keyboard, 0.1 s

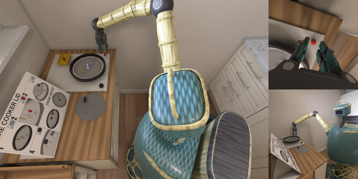R -246 795 914, 1 100 0, 100 -1 3, 34. Base. Camera 1672, 1 84 55, 100 -1 0

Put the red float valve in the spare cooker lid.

> d1 f7 w1
